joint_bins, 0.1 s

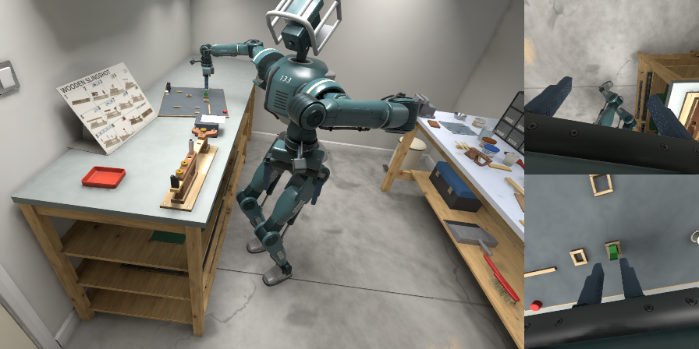R joints 79 108 -91 71 -82 80 -23, 203 -725 88, 1 1 -100, -26 -97 -1, 25. L joints 7 109 0 91 -71 97 -134, 353 535 268, -1 0 -100, 71 -71 -1, 110. Torso joints 407. Base. Camera 678 962 690, -40 -71 -58, -90 42 10

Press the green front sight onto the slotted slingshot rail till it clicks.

128 128 128 128 128 128 128 58 128 128 128 128 128 128 128 255 128 128 128 128
